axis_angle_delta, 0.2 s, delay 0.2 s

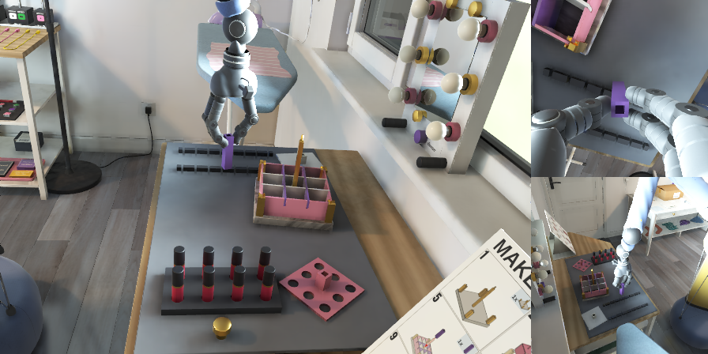R 523 -707 881, -2 2 -100, -89 46 3, 13, tips 0 -19 176, 15 17 178, -15 16 178. Base. Camera -219 -1343 1337, 71 49 -50, 61 -78 11

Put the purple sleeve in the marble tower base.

position: 0.2 -3.5 9.2; rotation: 0.02 0.00 -1.00 4.6; gripper: 0.0; thumb: 0.0 1.3 -0.5; index: 0.0 -1.1 -0.4; middle: 0.0 -1.0 -0.3
base: 0.0 0.0 0.0
